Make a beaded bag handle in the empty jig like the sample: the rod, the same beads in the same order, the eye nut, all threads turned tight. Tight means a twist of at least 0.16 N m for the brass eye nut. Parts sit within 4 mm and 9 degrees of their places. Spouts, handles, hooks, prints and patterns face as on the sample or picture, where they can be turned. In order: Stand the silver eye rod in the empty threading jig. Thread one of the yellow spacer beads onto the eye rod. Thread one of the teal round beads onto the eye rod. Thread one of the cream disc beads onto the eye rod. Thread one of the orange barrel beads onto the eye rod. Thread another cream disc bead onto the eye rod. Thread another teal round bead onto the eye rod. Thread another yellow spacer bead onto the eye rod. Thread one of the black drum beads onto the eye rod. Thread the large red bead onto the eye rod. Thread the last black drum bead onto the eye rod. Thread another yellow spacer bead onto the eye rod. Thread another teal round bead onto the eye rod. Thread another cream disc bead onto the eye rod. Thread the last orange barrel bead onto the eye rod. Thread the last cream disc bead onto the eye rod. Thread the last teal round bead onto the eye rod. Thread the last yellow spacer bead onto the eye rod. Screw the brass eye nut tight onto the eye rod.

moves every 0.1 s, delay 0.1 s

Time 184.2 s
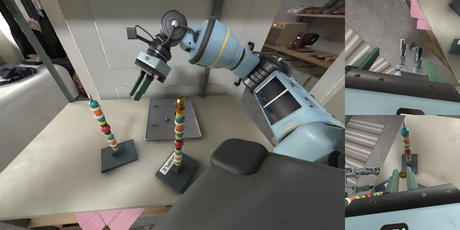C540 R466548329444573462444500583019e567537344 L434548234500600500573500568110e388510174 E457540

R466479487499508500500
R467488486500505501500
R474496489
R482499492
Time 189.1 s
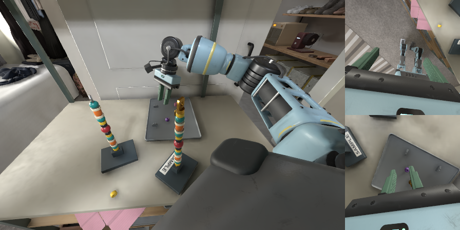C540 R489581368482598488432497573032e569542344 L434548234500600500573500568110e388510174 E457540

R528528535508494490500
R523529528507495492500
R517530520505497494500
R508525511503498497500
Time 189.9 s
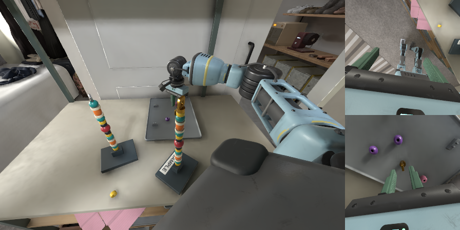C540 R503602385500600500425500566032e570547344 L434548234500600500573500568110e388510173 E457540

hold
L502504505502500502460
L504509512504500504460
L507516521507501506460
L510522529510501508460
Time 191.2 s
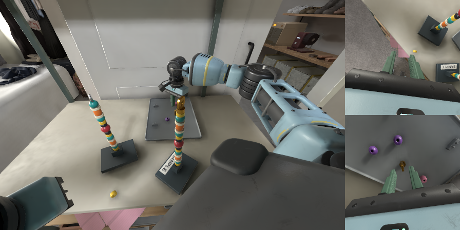C540 R503602385500600500425500566032e570547344 L445573267467587537574500567033e398506209 E457540

L513528536513501511500e530511548
L512528531512501509500e528515542
L508529522508500507500e522519534
L504528513505500504500e515518524
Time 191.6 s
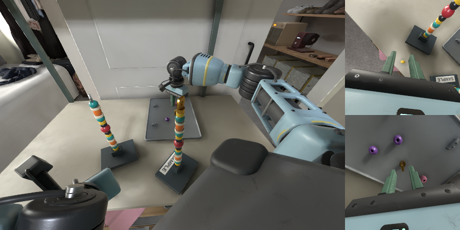C540 R503602385500600500425500566032e570547344 L450585282454573551575500567033e411510229 E457540

L502524506503500502500
L501518502
L500510500
hold
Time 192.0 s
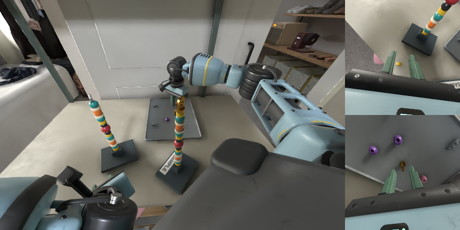C540 R503602385500600500425500566032e570547344 L452595285451568555574500567033e415517237 E457540

L500500500
hold
L500501500
L500506500
L501513500500499500500
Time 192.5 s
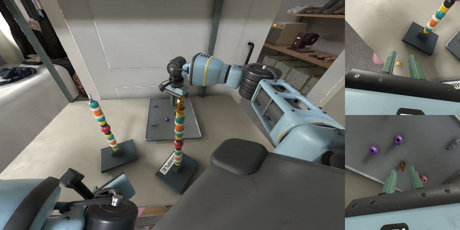C540 R503602385500600500425500566032e570547344 L451596285451568555574500567033e415518238 E457540

L502522499500498500500
L502529499500498500500e509519513
L502528499500498500500
L501523500
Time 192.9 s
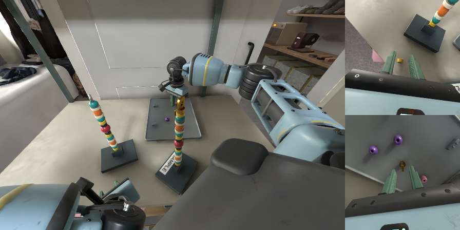C540 R503602385500600500425500566032e570547344 L452606285450568553573500569033e417524242 E457540

L500519500
L500514499
L500507499
hold
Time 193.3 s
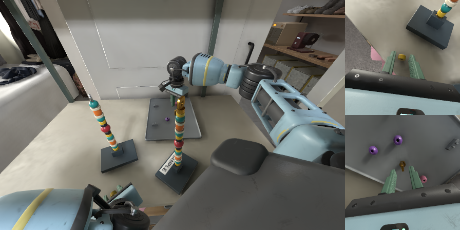C540 R503602385500600500425500566032e570547344 L452613285450568553572500569033e418531244 E457540

L500500500
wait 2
L500501500
L500502500
L500503500
L500503500
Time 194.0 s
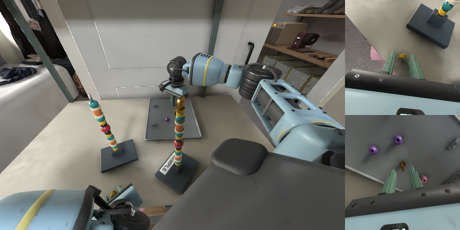C540 R503602385500600500425500566032e570547344 L452614285450568553572500569033e418531245 E457540

L500502500
L500502500
L500502500
L500502500
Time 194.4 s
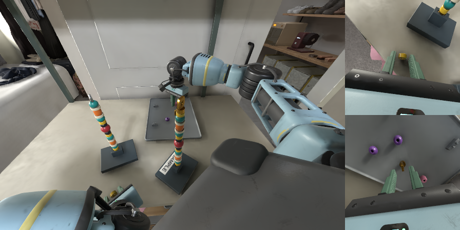C540 R503602385500600500425500566032e570547344 L452615285449568553572500569033e419532245 E457540

L500500500
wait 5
L500500501500499500500
L500500501500495500500
L500499501500492500500
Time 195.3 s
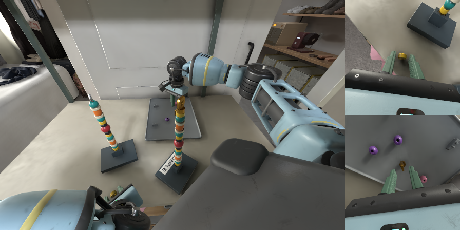C540 R503602385500600500425500566032e570547344 L452615285448568551570500571033e419533245 E457540

L500500500500493500500
hold
L500500500
L500499500500500500482
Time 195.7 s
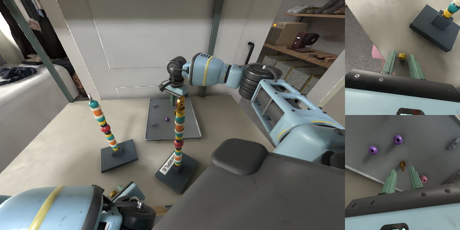C540 R503602385500600500425500566032e570547344 L452615285445568548566500576033e420534246 E457540

hold
hold
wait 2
L499500500500500500495
hold
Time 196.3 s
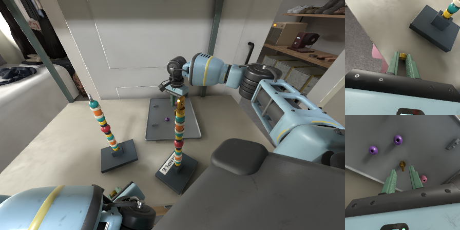C540 R503602385500600500425500566032e570547344 L452615285445568548566500576019e420534246 E457540

hold
hold
L502493499
L503483498
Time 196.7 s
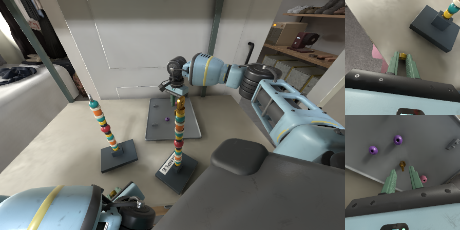C540 R503602385500600500425500566032e570547344 L452615285445568548566500576019e420534246 E457540

Re500501500 L504470497e498479494
L505461496501500498500e495474490
L502460499503498493500e488477484
L498464503504495488500e478481478
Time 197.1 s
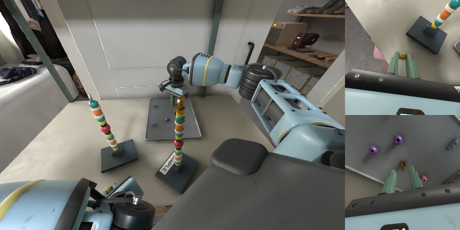C540 R503602385500600500425500566032e570547344 L454601284447569549566497576019e418527243 E457540

L493471508506493483500
L491475511508493480500
L490477512508492478500
L490477512506491478500
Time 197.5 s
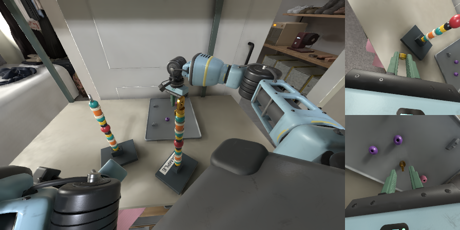C540 R503602385500600500425500566032e570547344 L451589287461576551554474580019e407522232 E457540

L490477512505491477500e476504471
L490477512505491477500
L490476512504490477500
L490476512502490477500
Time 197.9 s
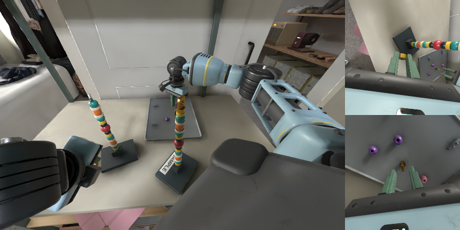C540 R503602385500600500425500566032e570547344 L447578292481582553530453583019e396524220 E457540

L491476512501490478500
L491476511500490478500
L491476511499490477500
L490476511498490477500e494505490
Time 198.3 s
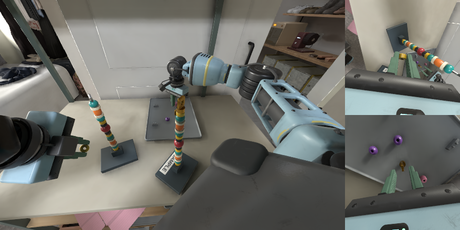C540 R503601385500600500425500566032e570547344 L443567297501585553500447585019e391528212 E457540

L490476512497490478500
L491475511496490478500
L491476511495490478500
L490475511494490478500
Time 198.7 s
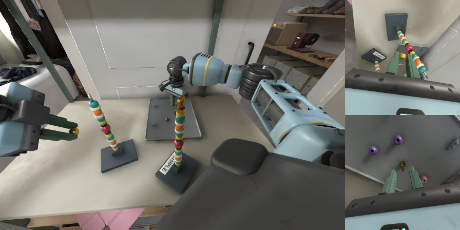C540 R503602385500600500425500566032e570547344 L439557302522584550470457585019e389530210 E457540

L491475511492490478500
L491475510491490479500
L492476511491491480500
L495477512491492481500
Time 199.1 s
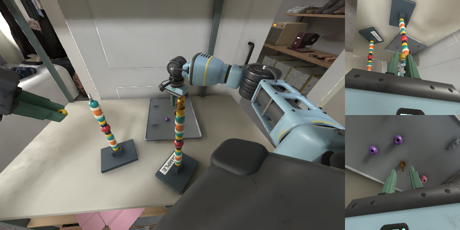C540 R503602385500600500425500566032e570547344 L435545306542579545448480583019e390531212 E457540

L503484515493494485500
L512491518495495490500
L516497517498497495500e510496515
L514500513e508496511
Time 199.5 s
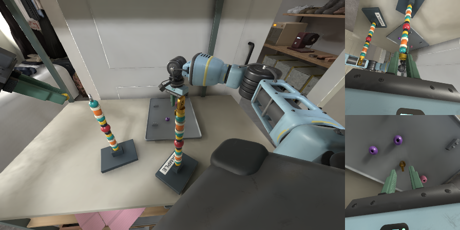C540 R503602385500600500425500566032e570547344 L438540313554573542439500579019e394531220 E457540

L508501506e504498506
L502502502500500500500e501501503
L500500500e500500501
Le501500500
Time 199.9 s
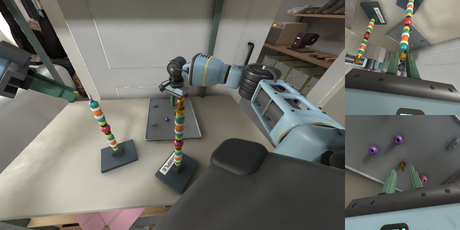C540 R503602385500600500425500566032e570547344 L440540316554573542439500579019e396530223 E457540

hold
hold
L503500503
L506500506
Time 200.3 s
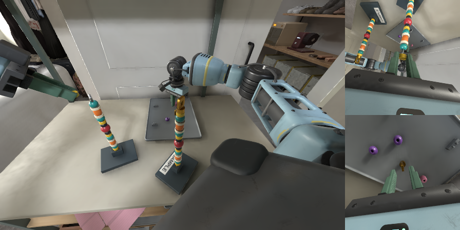C540 R503602385500600500425500566032e570547344 L440540316554573542439500579019e396530223 E457540

L510500509
L512500510
L510502508
L507503506
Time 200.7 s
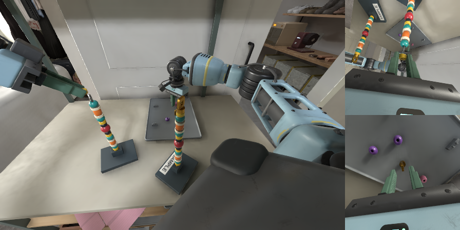C540 R503602385500600500425500566032e570547344 L445540319554573542439500579019e399529226 E457540

hold
hold
L500500500
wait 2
L500502500
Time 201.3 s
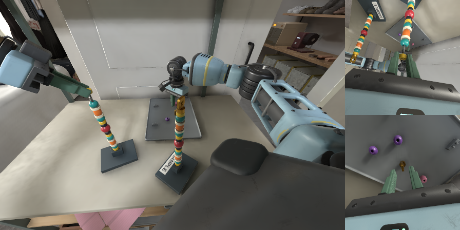C540 R503602385500600500425500566032e570547344 L446541320554573542439500579019e400530228 E457540

L500505500
L500506500
L500506500
L500505500
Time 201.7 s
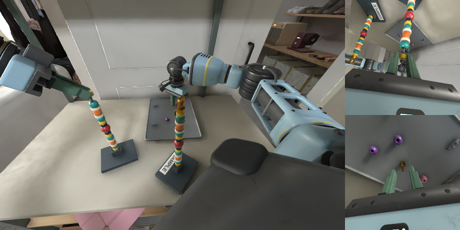C540 R503602385500600500425500566032e570547344 L446542320554573542439500579019e400531227 E457540

L500505500
L500506500
L500506500
L500505500
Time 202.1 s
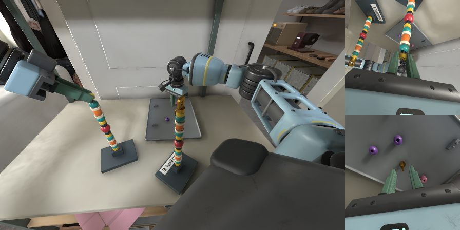C540 R503602385500600500425500566032e570547344 L446545320554573542439500579019e399532227 E457540

L500505500
L500505500
L500504500
L500503500
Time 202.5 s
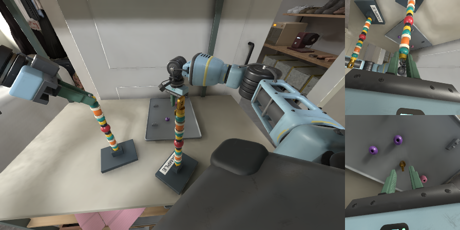C540 R503602385500600500425500566032e570547344 L446547321554573542439500579019e399533227 E457540

L500500500
hold
hold
hold
hold
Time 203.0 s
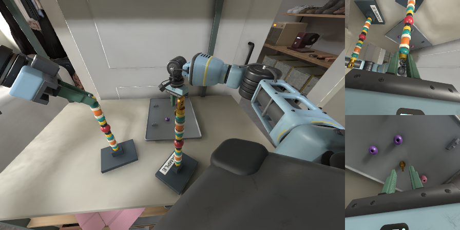C540 R503602385500600500425500566032e570547344 L446547321554573542439500579019e399534227 E457540

hold
L500500500500500500515
hold
hold
hold
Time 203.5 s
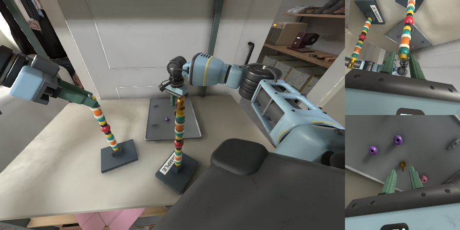C540 R503602385500600500425500566032e570547344 L446547320554573542439500579034e399534227 E457540

hold
L496500497
L491499493
L481498486
L470497479
L461497476
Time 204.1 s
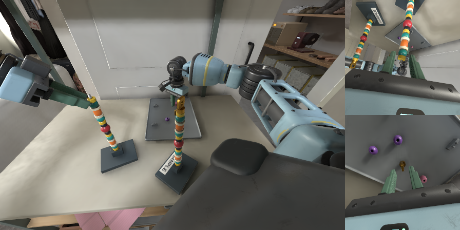C540 R503602385500600500425500566032e570547344 L442546317554573542439500579034e396534224 E457540

L456498476
L454498478e487501478
L453498479e489499479
L454498480
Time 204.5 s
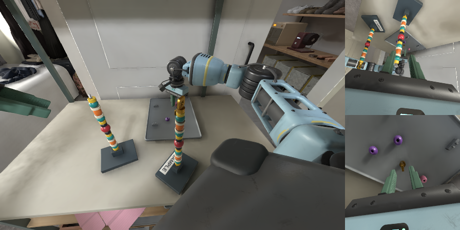C540 R503602385500600500425500566032e570547344 L421545306554573542439500579034e388536211 E457540

L456499480
L465499484
L476499489
L487500495
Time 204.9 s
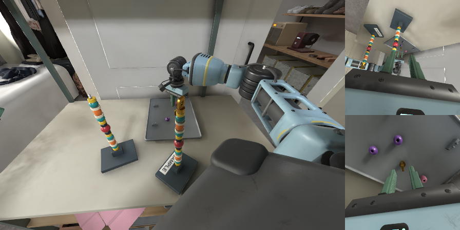C540 R503602385500600500425500566032e570547344 L406545299554573542439500579034e386537206 E457540

L495500499499500500500
hold
hold
R500501500500500500494
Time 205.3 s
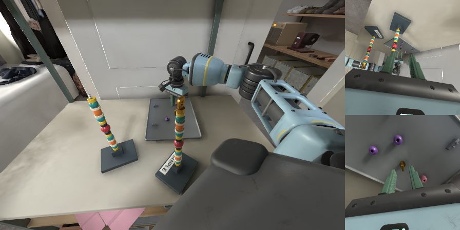C540 R503602385500600500425500566032e570547344 L402544298554573542439500579034e386537206 E457540

R500506500500501500500
R500512500500503500500
R501517500500504500500 L500500500
R501519500500504500500
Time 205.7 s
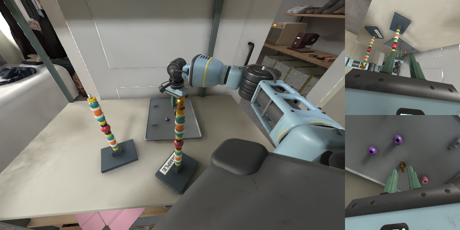C540 R503604385500600500426500567026e570548344 L402544298554573542439500579034e386537206 E457540

R501516500
R500512500
hold
R500502500
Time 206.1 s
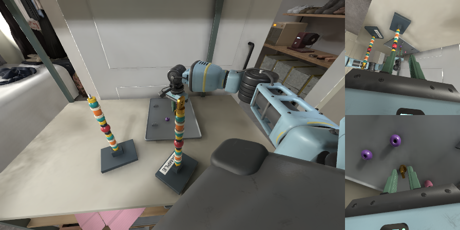C540 R503611385500600500429500570026e570550344 L402544298554573542439500579034e386536206 E457540

hold
R500500500500500500474
hold
hold
hold
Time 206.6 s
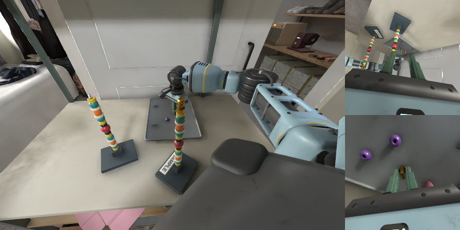C540 R503612385500600500429500570005e570550344 L402544298554573542439500579034e386536206 E457540

hold
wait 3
R500492500
R499483499
R496471497
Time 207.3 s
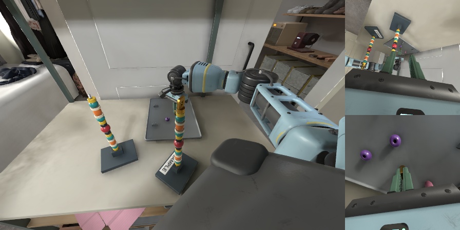C540 R503610385500600500428500570005e570550344 L402544298554573542439500579034e386537206 E457540

R493463493
R486460485
R479461477
R475463473
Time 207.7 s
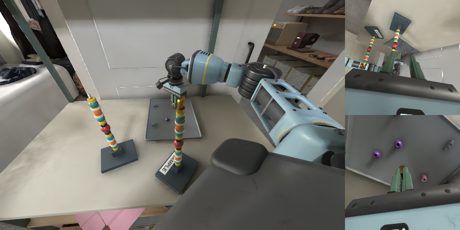C540 R500596382500600500429500570005e569545344 L402544298554573542439500579034e386537206 E457540

R473464472e484482501
R473466471
R473465471
R473465470
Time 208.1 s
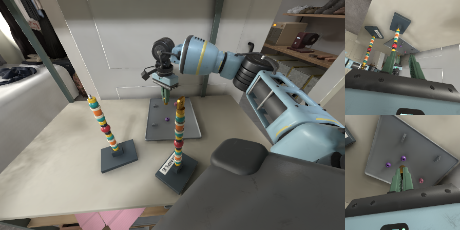C540 R489581370500600500428500570005e562539345 L402545298554573542439500579034e386537206 E457540

R473465471
R473465471
R473465471e475474494
R474465471e476469491
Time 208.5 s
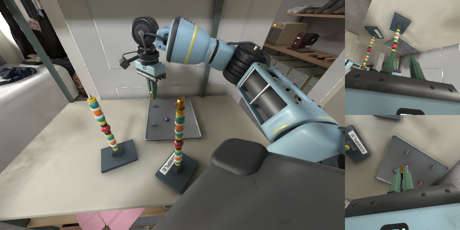C540 R478565357500600500428500570005e552532344 L402545298554573542439500579034e386537206 E457540

R473465471e476467488
R473466471e474470486
R473464471e474467483
R473467471e473470481
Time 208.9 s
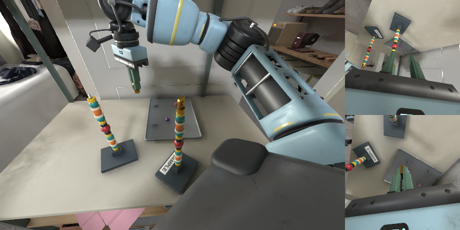C540 R466550344500600500428500570005e541518339 L402544298554573542439500579034e386536206 E457540

R472469470
R472479469
R473488471
R479496477
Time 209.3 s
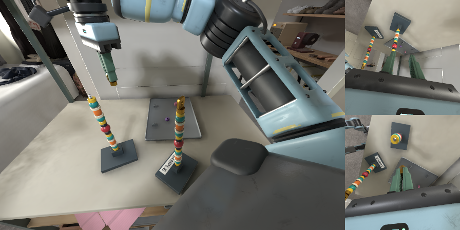C540 R453537329500600500428500570005e526508330 L402544298554573542439500579034e386537206 E457540

R485500484
R493501493
hold
R500500500
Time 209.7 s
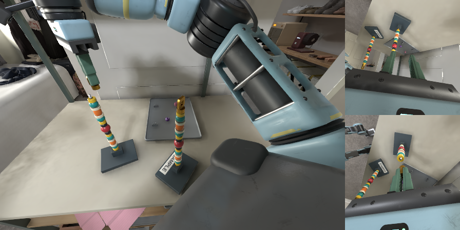C540 R448537323500600500428500570005e522507327 L402544298554573542439500579034e386537206 E457540

hold
R499500499
R496500496
R492501492
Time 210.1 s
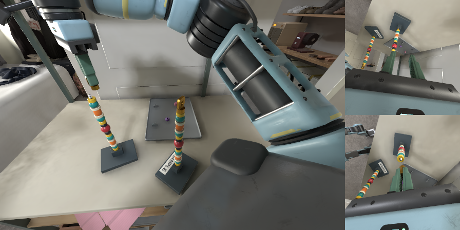C540 R448537323500600500428500570005e522507327 L402544298554573542439500579034e386537206 E457540

R491503490
R492504491
R495503495
hold
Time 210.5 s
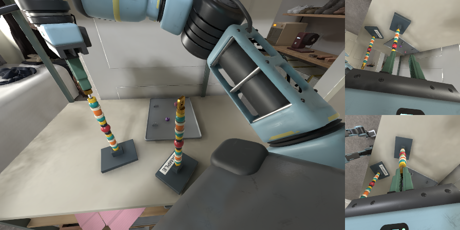C540 R444538319500600500428500570005e519507326 L402544298554573542439500579034e386537206 E457540

hold
hold
R501500501
R501501501
R501503501
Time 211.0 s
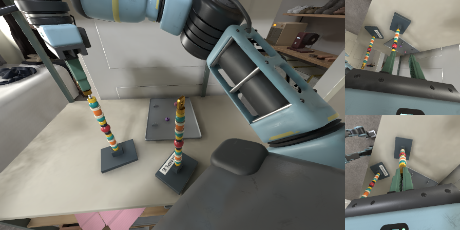C540 R444538319500600500428500570005e518507326 L402544298554573542439500579034e386537206 E457540

R501503501
R501503501
R501503501
R501503500
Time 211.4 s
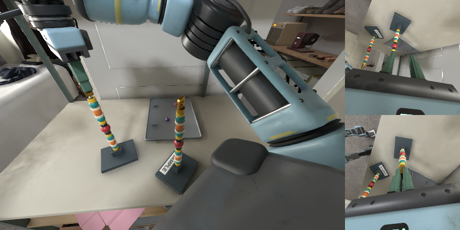C540 R445540320500600500428500570005e519508326 L402544298554573542439500579034e386537206 E457540

R501503500
R501503500
R501503501
R500500500500500500500
